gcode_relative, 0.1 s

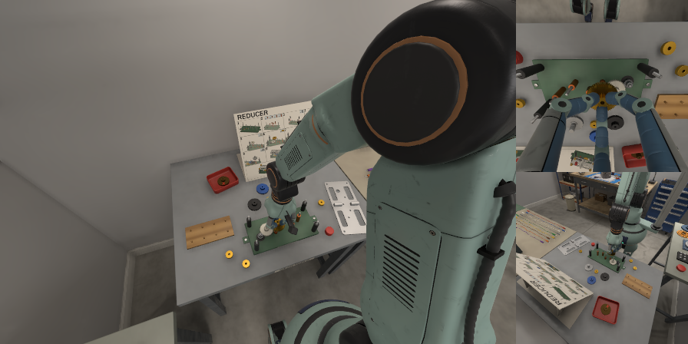R 342 78 100, 0 0 -100, 38 93 0, 11, tips 0 -13 146, 12 7 146, -11 6 146. Base. Camera 46 197 715, 65 -11 -76, -17 -99 0

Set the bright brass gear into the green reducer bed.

G91 G1 X-0.2 Y-0.4 Z-2.0 A0.0 B0.0 C0.0 S0.0
